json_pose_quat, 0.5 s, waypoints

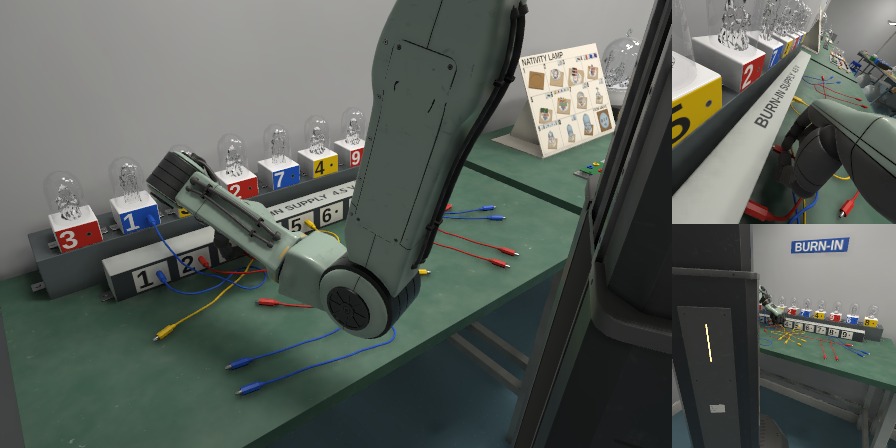R 476 -219 24, 19 -11 -98, -53 -85 0, 0, tips 21 44 128, 25 67 130, 8 54 76, -14 52 67. Base. Camera 9 427 554, 34 -79 -51, -92 -39 0
{"arm": {"position": [0.476, -0.219, 0.024], "rotation": [0.029, 0.956, -0.273, 0.107], "gripper": 0.000, "thumb": [0.021, 0.044, 0.128], "index": [0.025, 0.067, 0.130], "middle": [0.008, 0.054, 0.076], "ring": [-0.014, 0.052, 0.067]}, "base": [0.000, 0.000, 0.000]}

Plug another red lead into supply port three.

{"arm": {"position": [0.460, -0.211, 0.024], "rotation": [0.027, 0.960, -0.257, 0.107], "thumb": [0.027, 0.058, 0.121], "index": [0.028, 0.052, 0.120]}}
